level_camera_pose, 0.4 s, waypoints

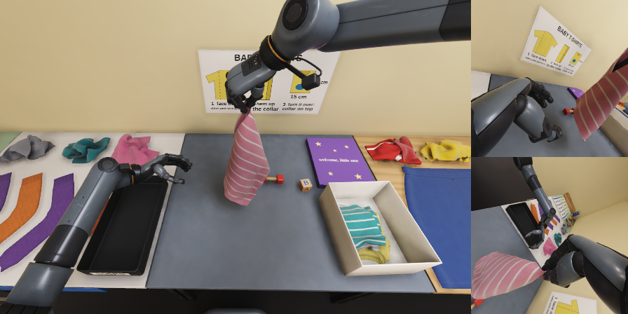R 24 295 425, 5 93 37, -99 10 -11, 0, tips 14 39 124, 24 49 124, 6 52 126, -13 48 121. L -177 557 418, 89 42 -16, -17 -1 -99, 50, tips 17 -13 124, 27 -80 125, 6 -80 125, -16 -81 121. Base. Head 0 49. Camera 748, 0 75 66, 100 0 0
R506574356505593537401510489000t500500500i500500500m500500500r500500500 L456639355589542484483499401050t500500500i500500500m500500500r500500500 B500500500 E500500

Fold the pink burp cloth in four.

R506573356495591542404507473000t508535482i498479490m500487493 L456640355590541482481500402051
